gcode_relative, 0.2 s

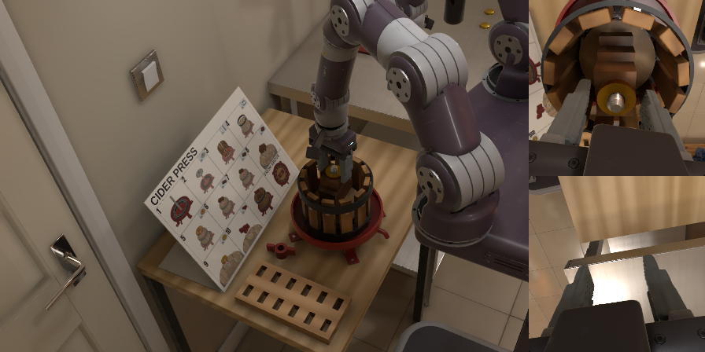R 325 -283 252, 0 0 -100, 100 0 0, 55. L 379 -1 204, 0 0 -100, -98 18 0, 55. Base. Camera -87 859 1219, 43 -55 -72, -85 -51 -12

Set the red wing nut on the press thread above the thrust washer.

T2 G91 G1 X0.4 Y1.3 Z5.0 A0.0 B-0.2 C0.5 S55.4
